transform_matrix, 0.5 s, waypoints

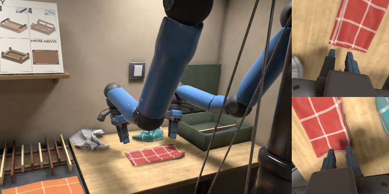R 484 -54 70, -22 16 -96, 94 -23 -25, 24. L 504 185 75, -20 -19 -96, -97 -6 21, 24. Base. Camera -424 577 549, 85 -45 -26, -45 -89 5
right matrix: 0.264 0.940 -0.217 0.484 0.960 -0.234 0.156 -0.054 0.096 -0.250 -0.964 0.070; gripper: 0.024
left matrix: 0.102 -0.975 -0.198 0.504 -0.980 -0.064 -0.187 0.185 0.170 0.214 -0.962 0.075; gripper: 0.024
base: 0.000 0.000 0.000

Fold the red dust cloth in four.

right matrix: 0.558 0.821 -0.123 0.468 0.829 -0.544 0.127 -0.052 0.037 -0.173 -0.984 0.076; gripper: 0.038
left matrix: 0.388 -0.921 -0.035 0.503 -0.912 -0.378 -0.160 0.207 0.135 0.094 -0.986 0.092; gripper: 0.031
